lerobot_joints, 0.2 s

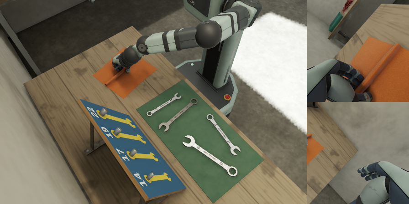R joints 155 42 57 108 71 -15 -27, 487 -222 229, 0 0 -100, 100 0 0, 81, tips 13 -10 103, 18 89 104, 3 90 105, -11 90 102. L joints 111 17 56 78 25 -31 -89, 555 5 9, 0 0 -100, -19 98 0, 26, tips 13 -19 104, 18 -58 105, 4 -57 105, -10 -57 102. Torso joints 633. Base. Camera 846 706 918, -28 -45 -85, -81 58 -4
{"right_j1.pos": 154.9, "right_j2.pos": 41.7, "right_j3.pos": 57.3, "right_j4.pos": 108.1, "right_j5.pos": 71.0, "right_j6.pos": -15.3, "right_j7.pos": -26.9, "right_grip.pos": 100, "right_thumb_x.pos": 12.5, "right_thumb_y.pos": -10.3, "right_thumb_z.pos": 103.3, "right_index_x.pos": 17.7, "right_index_y.pos": 89.0, "right_index_z.pos": 104.3, "right_middle_x.pos": 3.3, "right_middle_y.pos": 89.6, "right_middle_z.pos": 105.3, "right_ring_x.pos": -10.5, "right_ring_y.pos": 89.9, "right_ring_z.pos": 102.2, "left_j1.pos": 111.2, "left_j2.pos": 17.4, "left_j3.pos": 56.0, "left_j4.pos": 78.4, "left_j5.pos": 25.4, "left_j6.pos": -30.9, "left_j7.pos": -88.7, "left_grip.pos": 32, "left_thumb_x.pos": 12.8, "left_thumb_y.pos": -18.9, "left_thumb_z.pos": 104.5, "left_index_x.pos": 17.5, "left_index_y.pos": -57.5, "left_index_z.pos": 105.2, "left_middle_x.pos": 3.5, "left_middle_y.pos": -57.5, "left_middle_z.pos": 105.0, "left_ring_x.pos": -10.3, "left_ring_y.pos": -56.8, "left_ring_z.pos": 102.2, "t1.pos": 633.3, "forward.pos": 0.0, "left.pos": 0.0, "turn_left.pos": 0.0}

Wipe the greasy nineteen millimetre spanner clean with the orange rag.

{"right_j1.pos": 154.9, "right_j2.pos": 41.6, "right_j3.pos": 57.2, "right_j4.pos": 108.0, "right_j5.pos": 70.9, "right_j6.pos": -15.4, "right_j7.pos": -26.9, "right_grip.pos": 100, "right_thumb_x.pos": 12.5, "right_thumb_y.pos": -10.3, "right_thumb_z.pos": 103.3, "right_index_x.pos": 17.8, "right_index_y.pos": 89.0, "right_index_z.pos": 104.3, "right_middle_x.pos": 3.3, "right_middle_y.pos": 89.6, "right_middle_z.pos": 105.3, "right_ring_x.pos": -10.6, "right_ring_y.pos": 89.9, "right_ring_z.pos": 102.2, "left_j1.pos": 111.1, "left_j2.pos": 17.4, "left_j3.pos": 56.0, "left_j4.pos": 78.3, "left_j5.pos": 25.4, "left_j6.pos": -30.8, "left_j7.pos": -88.7, "left_grip.pos": 22, "left_thumb_x.pos": 12.8, "left_thumb_y.pos": -22.9, "left_thumb_z.pos": 104.5, "left_index_x.pos": 17.5, "left_index_y.pos": -52.5, "left_index_z.pos": 105.2, "left_middle_x.pos": 3.5, "left_middle_y.pos": -52.5, "left_middle_z.pos": 105.0, "left_ring_x.pos": -10.3, "left_ring_y.pos": -51.8, "left_ring_z.pos": 102.2, "t1.pos": 633.2, "forward.pos": 0.0, "left.pos": 0.0, "turn_left.pos": 0.0}
